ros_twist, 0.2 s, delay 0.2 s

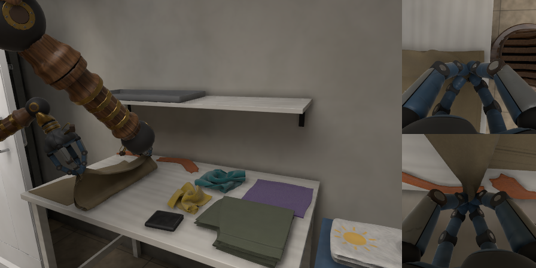R 811 41 103, 63 -8 -77, 57 72 39, 0, tips 0 -14 178, 13 3 178, 1 6 182, -7 -3 179. L 390 35 158, 13 -48 -87, -73 -64 24, 11, tips 0 7 177, 5 -6 175, -3 -23 173, -14 -4 176. Base. Camera -260 -855 545, 85 46 -25, 46 -89 -3

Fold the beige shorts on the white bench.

right_twist: {linear: {x: 0.001, y: 0.066, z: -0.010}, angular: {x: -0.10, y: -0.04, z: -0.04}}
right_gripper: {position: 0.000}
right_thumb: {thumb_x: 0.000, thumb_y: 0.000, thumb_z: 0.000}
right_index: {index_x: 0.000, index_y: 0.000, index_z: 0.000}
right_middle: {middle_x: 0.000, middle_y: 0.000, middle_z: 0.000}
right_ring: {ring_x: 0.000, ring_y: 0.000, ring_z: 0.000}
left_twist: {linear: {x: 0.002, y: 0.132, z: -0.021}, angular: {x: -0.11, y: -0.08, z: 0.00}}
left_gripper: {position: 0.000}
left_thumb: {thumb_x: 0.000, thumb_y: 0.000, thumb_z: 0.000}
left_index: {index_x: 0.000, index_y: 0.000, index_z: 0.000}
left_middle: {middle_x: 0.000, middle_y: 0.000, middle_z: 0.000}
left_ring: {ring_x: 0.000, ring_y: 0.000, ring_z: 0.000}
cmd_vel: {linear: {x: 0.000, y: 0.000}, angular: {z: 0.00}}
